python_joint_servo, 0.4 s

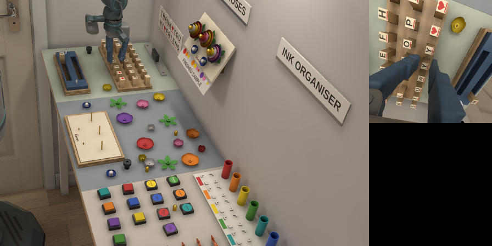R joints 0 49 98 0 33 -74, 606 -2 920, 0 0 -100, -96 28 0, 26. Torso joints 301. Base. Camera -222 -1349 1886, 54 57 -62, 79 -60 13
arm.servo_j([0.004, 0.859, 1.703, -0.001, 0.571, -1.287])
arm.gripper.move(0.026)
torso.move(0.301)
base.move(0.000, 0.000, 0.000)

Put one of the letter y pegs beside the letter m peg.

arm.servo_j([0.004, 0.901, 1.690, -0.001, 0.544, -1.284])
